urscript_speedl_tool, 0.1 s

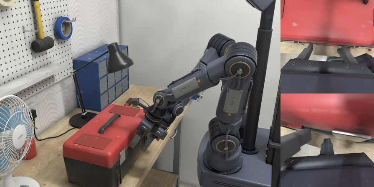R 13 731 1151, -56 81 -18, 6 25 97, 0. L -15 651 1095, -46 87 19, 38 0 93, 86. Camera 789, 0 38 92, 100 1 0

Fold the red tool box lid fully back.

speedl(in_tool([-0.010, -0.018, 0.046, 0.00, 0.00, 0.00]), a=5) # right
rq_move(255) # right
speedl(in_tool([0.005, -0.005, 0.012, 0.00, 0.00, 0.00]), a=5) # left
rq_move(65) # left
